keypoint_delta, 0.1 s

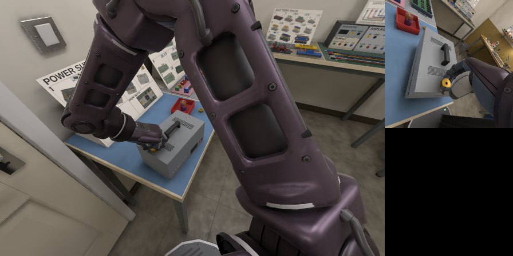R -117 354 265, 0 100 0, 90 0 44, 17, tips 13 25 104, 20 54 105, 5 54 105, -8 35 47, -18 35 42. Base. Head -31 46. Camera 482, 0 72 70, 100 0 0

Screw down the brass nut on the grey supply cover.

R500500500513499505487499493t501509498i499494498m500496498r500499501l500500500 B500500500
